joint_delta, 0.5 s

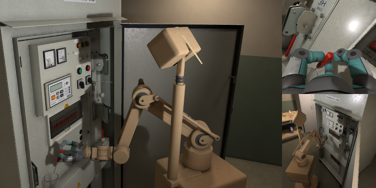R joints -63 56 162 119 22 -33, 282 665 233, 12 98 18, 99 -14 10, 21, tips 0 -22 107, 18 10 107, -17 10 107. Torso joints 149. Camera -918 850 920, 84 -44 -31, -46 -89 3

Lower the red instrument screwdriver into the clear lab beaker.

R511556489335489668485t501511491i493490491m501491495
